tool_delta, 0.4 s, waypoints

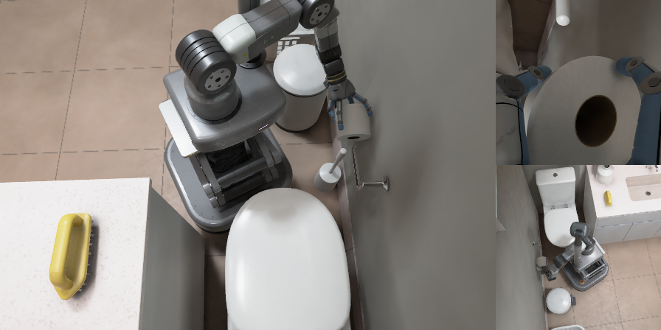R 303 1019 537, 38 67 -64, 81 -57 -12, 96, tips 0 -44 125, 55 0 123, 0 66 122, -89 0 113. Camera 1096, -3 94 34, 100 3 0

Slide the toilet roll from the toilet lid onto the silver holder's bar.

R498498512500501499485t500515498i500500500m500484503r501500500
